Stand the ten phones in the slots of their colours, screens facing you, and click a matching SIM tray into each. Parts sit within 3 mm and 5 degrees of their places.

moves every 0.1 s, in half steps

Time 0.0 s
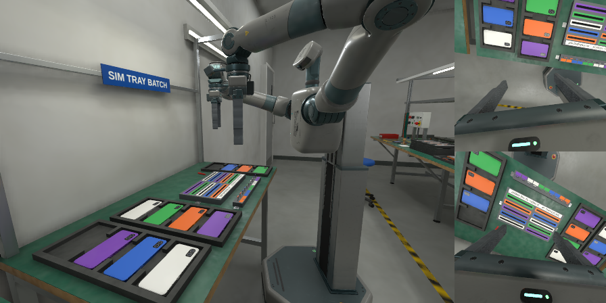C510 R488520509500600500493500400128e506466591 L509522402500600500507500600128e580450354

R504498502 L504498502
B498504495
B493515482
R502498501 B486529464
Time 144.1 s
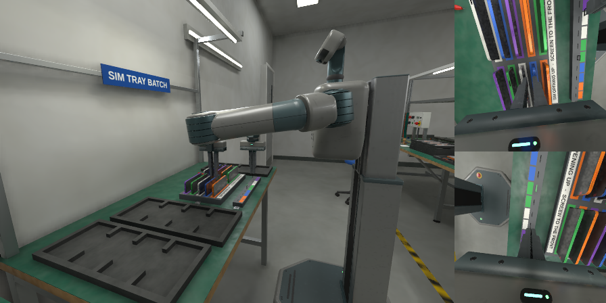C510 R534583516500600500407500536001e551506598 L483579496501600500593499464013e483512411

R480422590e561438569
R438446595 L507496499
R398458586 L507472499
R370470572 L537466495
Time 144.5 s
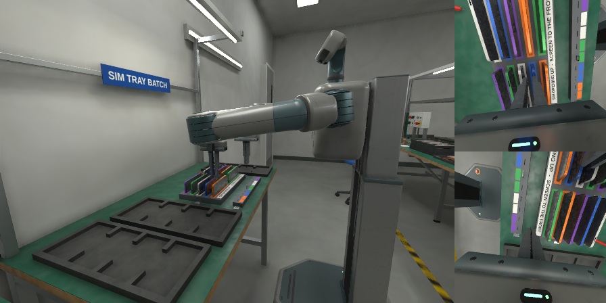C510 R524571531501600499407501536001e559497608 L483578496500600500593500464013e483512411

R356478563 L582472488
R352490559 L626496481e501504498
R349496560 L651516479
R351502561 L657534477500500500500
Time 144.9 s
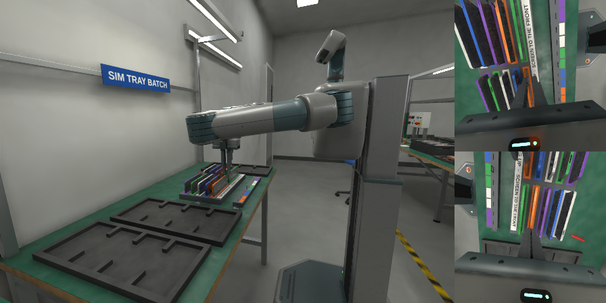C510 R500570541501600499407501536001e557496605 L502577493499600500593501464013e483511411

R353504560 L653548476
R373508549 L629556476
R402512538 L597558479
R439512524 L559544485
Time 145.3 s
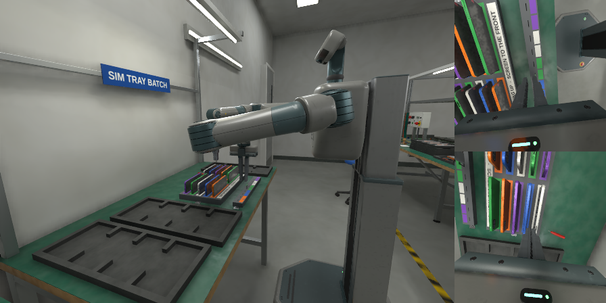C510 R481571549501600499407501536001e551498599 L521586490499600500593501464013e484519414

R469508510 L533526490
hold
hold
L503500499
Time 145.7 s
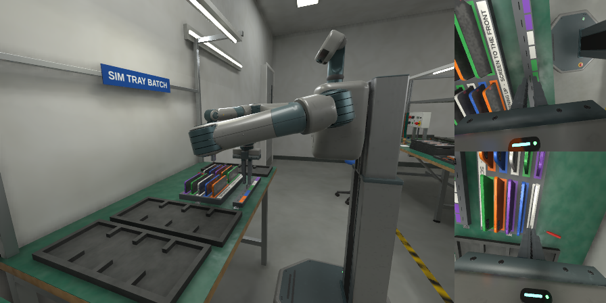C510 R478572550500600500407500536001e549499597 L523588489500600500593500464013e485522414

hold
hold
hold
hold
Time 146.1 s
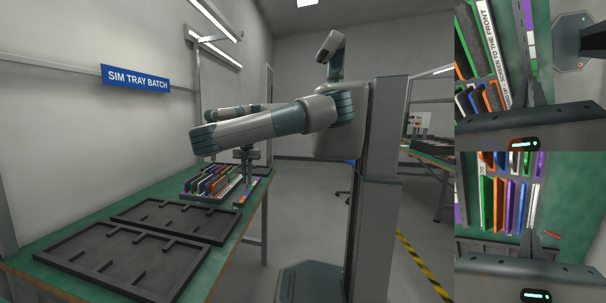C510 R478572550500600500407500536001e549499597 L523588489500600500593500464013e485522414

R501502498 L503502499
R500506496 L501506498
R500508496 L501510498
R501510494 L500512500
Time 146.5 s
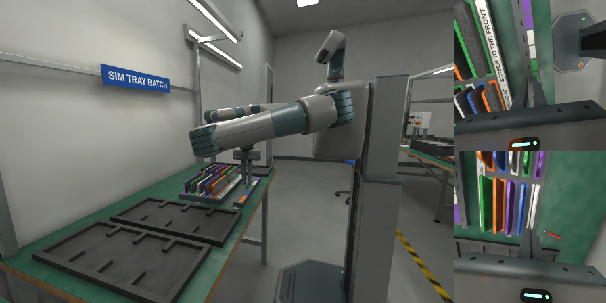C510 R478573549500600500407500536001e549499596 L523589489500600500593500464013e485522414

R502510496 L502512501
R503512499 L502512501
R502512501e497502497 L503510499
R502514501 L503508499
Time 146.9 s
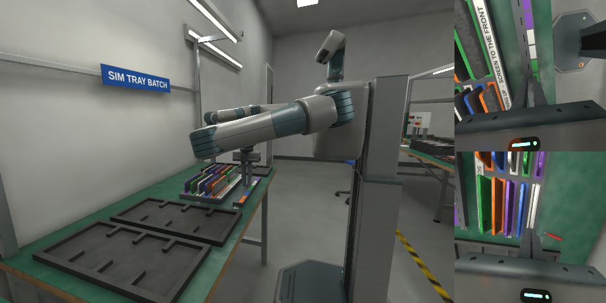C510 R478575549500600500407500536001e549500596 L523591489500600500593500464013e485524414

R502512501
R503512499
hold
hold
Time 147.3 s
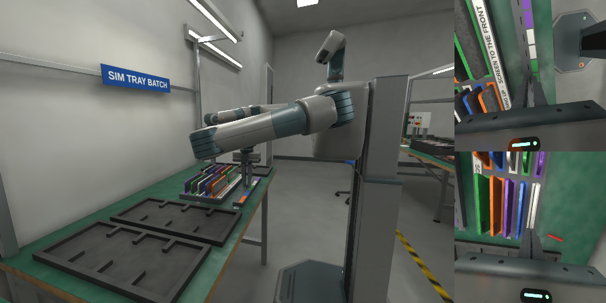C510 R478577549500600500407500536001e549501596 L523592489500600500593500464013e485524414

hold
hold
hold
hold
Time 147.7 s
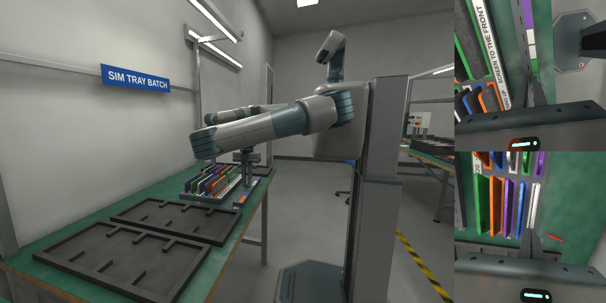C510 R478577549500600500407500536001e549501596 L523592489500600500593500464013e485524414

hold
R502500501500500500512 L502498501500500500486
hold
hold
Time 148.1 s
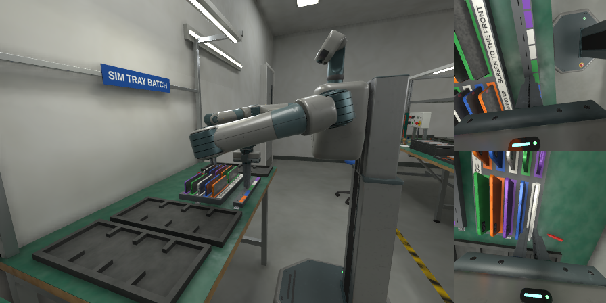C510 R478577549500600500407500536013e549501596 L523592489500600500593500464001e485524414

R503498499
R495498502 L503488499
R479500508 L503466499
R476508509 L495434502
R487518505 L481404503
